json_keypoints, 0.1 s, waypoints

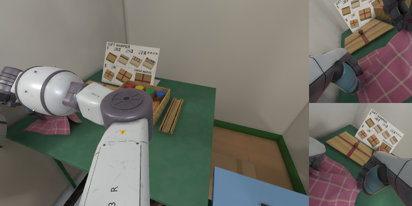R 716 387 905, 1 -1 -100, 99 -10 1, 0, tips 21 52 151, 29 67 154, 6 64 152. L 722 561 821, 2 0 -100, -100 5 -2, 7, tips 21 -46 152, 30 -72 154, 6 -73 154. Base. Camera 312 -190 1376, 77 22 -60, 29 -96 1
{"right": {"points": [714.8, 388.1, 1025.4, 706.4, 388.1, 905.3, 726.3, 386.1, 905.6], "thumb": [21.0, 51.6, 151.3], "index": [29.1, 66.9, 154.1], "middle": [6.1, 63.8, 152.4]}, "left": {"points": [719.4, 561.2, 940.6, 708.5, 561.3, 820.3, 735.3, 560.1, 820.9], "thumb": [21.4, -45.5, 152.1], "index": [29.5, -72.0, 153.7], "middle": [5.6, -73.5, 153.7]}, "base": [0.0, 0.0, 0.000]}

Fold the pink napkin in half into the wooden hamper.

{"right": {"points": [713.0, 387.7, 1025.4, 706.3, 388.1, 905.2, 726.2, 386.2, 905.7], "thumb": [24.7, 71.6, 143.1], "index": [28.8, 50.9, 147.1], "middle": [6.2, 60.5, 150.3]}, "left": {"points": [719.9, 561.1, 940.7, 701.8, 561.7, 820.4, 741.9, 559.9, 821.1], "thumb": [21.6, -37.4, 153.7], "index": [29.6, -78.3, 155.3], "middle": [5.6, -78.4, 154.6]}, "base": [-0.2, 0.0, 0.000]}
